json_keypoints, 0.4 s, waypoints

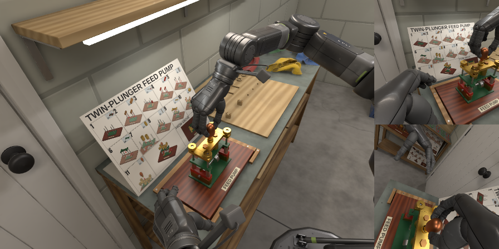R 521 -82 195, -1 0 -100, 62 78 -1, 20, tips 14 31 124, 24 66 125, 7 65 125, -10 40 61, -21 40 55. L 519 138 152, -13 -60 -79, -89 43 -18, 96, tips 15 12 123, 21 -106 124, 4 -106 125, -13 -107 122, -28 -104 102. Base. Camera 426 362 610, 26 -71 -65, -96 -28 -8
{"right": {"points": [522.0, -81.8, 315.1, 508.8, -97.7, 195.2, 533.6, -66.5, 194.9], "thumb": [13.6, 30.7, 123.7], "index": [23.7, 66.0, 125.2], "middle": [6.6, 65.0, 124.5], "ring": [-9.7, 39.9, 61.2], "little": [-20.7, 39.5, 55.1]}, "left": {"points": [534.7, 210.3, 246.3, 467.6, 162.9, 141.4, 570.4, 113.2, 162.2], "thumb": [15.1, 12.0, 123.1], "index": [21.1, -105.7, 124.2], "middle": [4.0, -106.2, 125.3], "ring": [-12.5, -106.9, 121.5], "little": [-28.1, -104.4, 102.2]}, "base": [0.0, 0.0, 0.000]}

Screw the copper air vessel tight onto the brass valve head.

{"right": {"points": [521.2, -81.1, 316.0, 508.9, -81.7, 196.0, 533.9, -80.4, 196.0], "thumb": [16.6, 45.4, 119.3], "index": [22.5, 57.6, 123.2], "middle": [6.0, 59.3, 122.6], "ring": [-9.7, 40.4, 58.3], "little": [-20.6, 39.7, 52.7]}, "left": {"points": [534.8, 210.6, 246.6, 467.8, 163.2, 141.6, 570.5, 113.6, 162.5]}}
